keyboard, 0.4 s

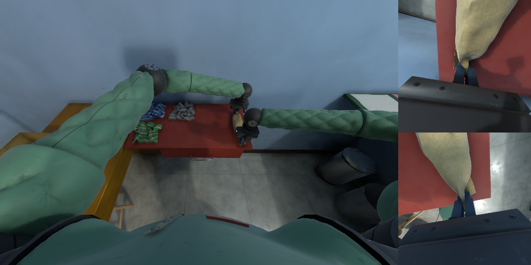R 251 651 432, 0 100 0, 100 0 -1, 4. L 253 653 688, 0 98 20, -100 0 1, 5. Base. Head 0 52. Camera 1433, 0 79 61, 100 0 0

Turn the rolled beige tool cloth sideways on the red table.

R> a1 f1 L> a2 f1
